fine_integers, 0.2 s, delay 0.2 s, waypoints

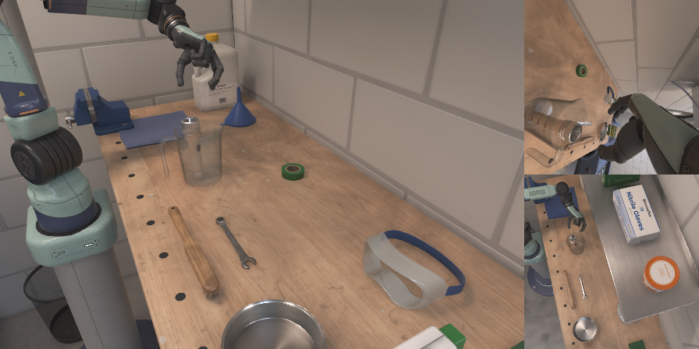R 122 369 254, 61 -39 -69, 50 86 -4, 60, tips 15 9 124, 24 84 126, 7 84 125, -10 40 66, -21 40 59. Camera 1003 112 518, -78 38 -51, 45 89 -2
12201,36910,25372,5886,22741,-3117,6010,1475,930,12425,2400,8437,12562,658,8444,12545,-970,3994,6577,-2116,3954,5904

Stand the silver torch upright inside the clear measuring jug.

11272,37464,27875,5880,22723,-3150,6013,1469,851,12484,2409,8499,12573,655,8511,12559,-977,4072,6474,-2127,3877,5974
